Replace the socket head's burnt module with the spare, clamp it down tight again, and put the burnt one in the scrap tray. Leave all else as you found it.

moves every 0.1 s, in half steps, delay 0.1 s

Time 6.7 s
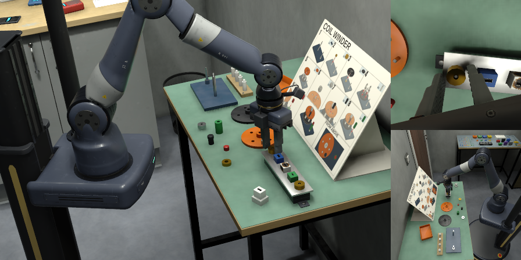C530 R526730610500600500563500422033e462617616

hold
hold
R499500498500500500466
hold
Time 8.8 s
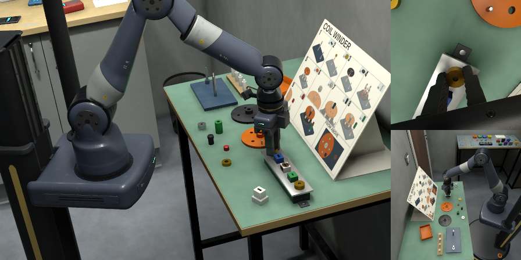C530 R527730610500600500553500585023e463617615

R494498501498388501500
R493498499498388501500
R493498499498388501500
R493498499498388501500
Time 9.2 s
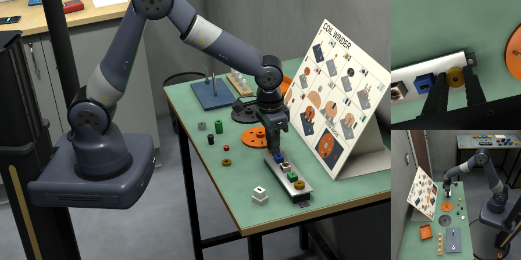C530 R527730610500600500463500593023e463617615

R495498498498386501500
R494498496498386501500
R494498496498388501500
R494498496497388499500
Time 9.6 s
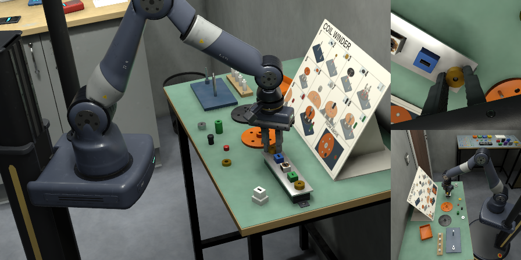C530 R527730610500600501406500535023e463617615

R496498495497388499500
R496498495497390499500
R496498497497388499500
R496498497497388499500
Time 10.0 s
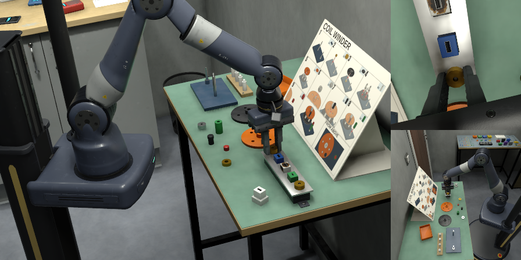C530 R527730610500600501411500455023e463617615

R496498497498392501500
R498498496498420501500
R498498496498450501510
R498498496498472501508
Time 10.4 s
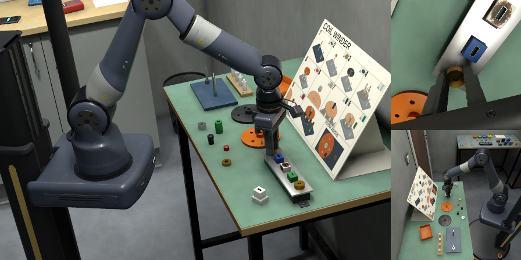C530 R526730610500600500455500411023e463617615

hold
R498498501500512500500
R498498501500536500500
R497498499499566498500
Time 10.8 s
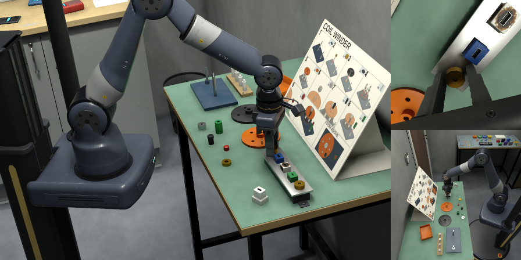C530 R526730610500600500460500409031e463617615

R497500499499592498500
R497500499502604499500
R499500498502606499500
R499498498500606500500
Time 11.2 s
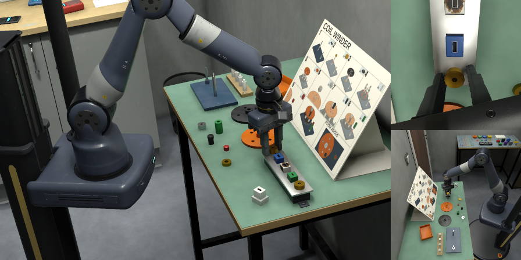C530 R526730610500600500411500454031e463617615

R498498501500608500500
R498498501500608500500
R497498499500606500500
R499500498502608499500
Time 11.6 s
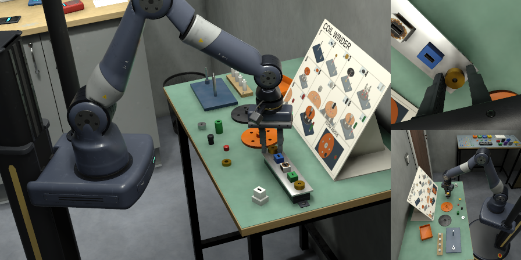C530 R526730610500600500405500532031e463617616

R499500498502608499500
R497498499500608500500
R498498501500608500500
R498498501500606500500
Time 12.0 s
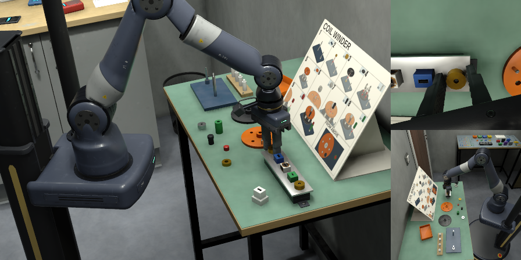C530 R526730610500600500449500586031e463617615

R499500498502606499500
R499498498502608499500
R497498499500606500500
R498498501500606500500
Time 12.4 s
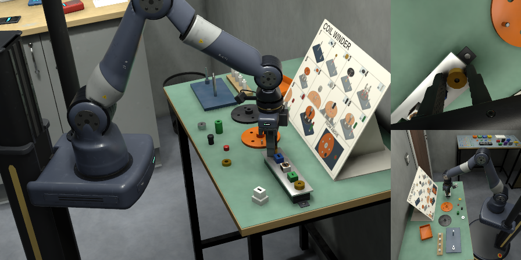C530 R526730610500600500525500597031e463617615

R498500501500608500500
R499500498500606500500
R499498498499606498500
R497498499499606498500
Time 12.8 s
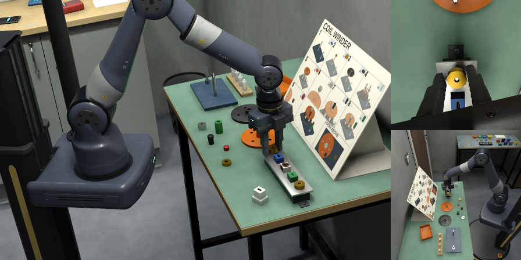C530 R526730610499600500591500541031e463617615

R498498501502608499500
R500500500502606499500
R499500498500608500500
R497498499500608500500
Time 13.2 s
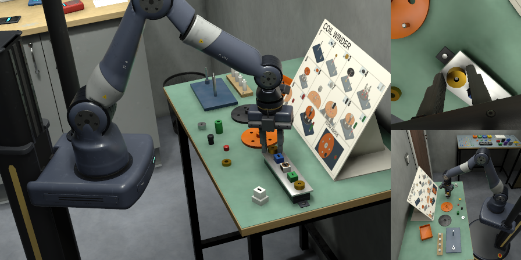C530 R526730610500600500593500463031e463617615

R497498499499600498500
R497498499499578498500
R498498501500550500469
R500498500502528499500
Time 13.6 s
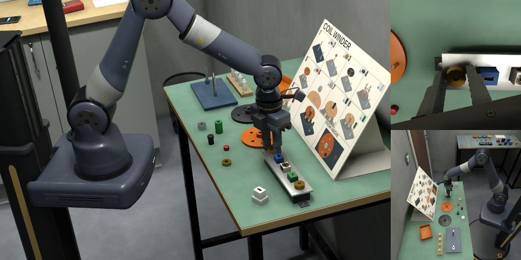C530 R526730610500600500551500414031e463617616

R499500498500512500500
hold
R497500499500500500500
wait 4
R497498499500484500500
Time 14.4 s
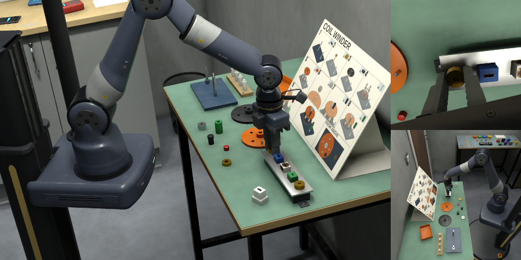C530 R527730610500600500543500410023e463617616

R497498499500462500500
R497498499500434500500
R497498499500410500500
R497498499500396500500
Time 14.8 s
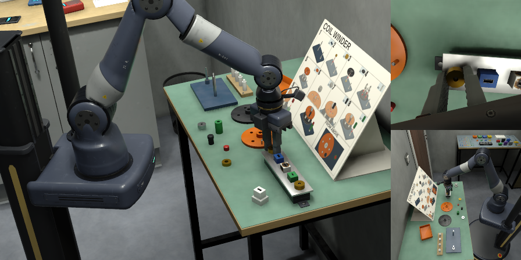C530 R527730610500600500560500420023e463617615

R497498499500392500500
R496498500498392501500
R496498500498392501500
R496498500500392500500
